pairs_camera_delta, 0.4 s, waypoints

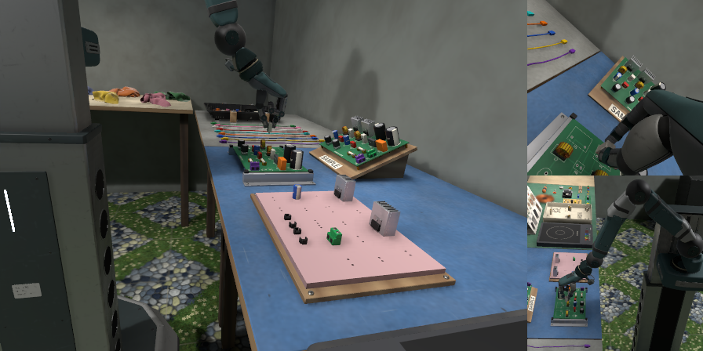R 19 -145 837, -4 93 36, 98 -3 21, 0, tips 15 35 124, 16 55 126, 7 44 65. Base. Camera 1044, 8 -94 -33

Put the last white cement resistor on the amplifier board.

position x=-8 y=+38 z=+13 rotation rx=+0.3 ry=+0.2 rz=-0.3 thumb thumb_x=+0 thumb_y=+7 thumb_z=-2 index index_x=+1 index_y=-7 index_z=-2 middle middle_x=+0 middle_y=+0 middle_z=+0
